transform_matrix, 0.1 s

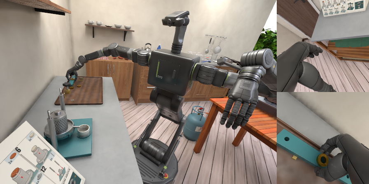R 255 -836 32, 0 0 -100, 77 -64 0, 31, tips 15 23 124, 23 69 125, 6 69 125, -10 42 56, -21 40 53. L 342 364 296, 0 0 -100, -100 1 0, 96, tips 15 12 123, 21 -106 124, 4 -106 125, -13 -107 122, -28 -104 102. Base. Camera 876 318 535, -76 -49 -42, -59 80 13
right matrix: 0.639 0.769 -0.002 0.255 0.769 -0.639 0.003 -0.836 0.001 -0.004 -1.000 0.032; gripper: 0.031; thumb: 0.015 0.023 0.124; index: 0.023 0.069 0.125; middle: 0.006 0.069 0.125; ring: -0.010 0.042 0.056; little: -0.021 0.040 0.053
left matrix: -0.008 -1.000 0.000 0.342 -1.000 0.008 0.003 0.364 -0.003 0.000 -1.000 0.296; gripper: 0.096; thumb: 0.015 0.012 0.123; index: 0.021 -0.106 0.124; middle: 0.004 -0.106 0.125; ring: -0.013 -0.107 0.122; little: -0.028 -0.104 0.102
base: 0.000 0.000 0.000

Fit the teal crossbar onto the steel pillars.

right matrix: 0.640 0.768 0.001 0.257 0.768 -0.640 0.002 -0.835 0.003 -0.001 -1.000 0.051; gripper: 0.016; thumb: 0.016 0.040 0.120; index: 0.022 0.061 0.123; middle: 0.006 0.060 0.122; ring: -0.010 0.042 0.057
left matrix: -0.008 -1.000 0.000 0.342 -1.000 0.008 0.002 0.365 -0.002 0.000 -1.000 0.296
